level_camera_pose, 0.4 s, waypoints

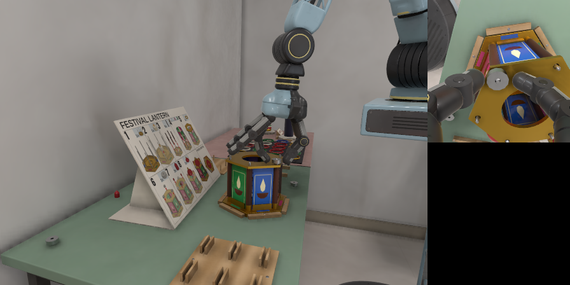R 170 194 719, -9 100 0, -100 -9 1, 32, tips 0 -29 176, 30 123 159, 0 26 178, -30 125 157. Camera 357, 0 21 98, 100 0 0
R542548430491600500400491501032t500500500i500500500m500500500r500500500

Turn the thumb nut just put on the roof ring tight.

R543548430491600501400491503017t500509500i500501498m500491500
